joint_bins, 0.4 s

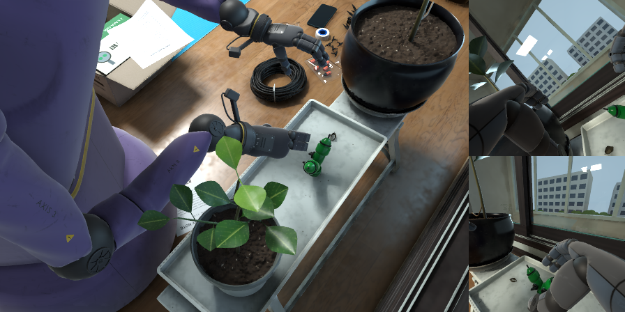R joints 32 10 -51 91 -41 -49 115, 588 -16 392, 41 51 -75, 86 -50 13, 51, tips 17 7 106, 26 73 107, 7 73 107. L joints 34 29 -34 90 19 -3 8, 655 158 429, 55 -31 -77, -67 38 -64, 83, tips 17 12 104, 26 -92 107, 7 -92 107. Torso joints 18. Camera 469 -494 1056, 0 55 -83, 100 -8 -5

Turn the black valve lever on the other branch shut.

done
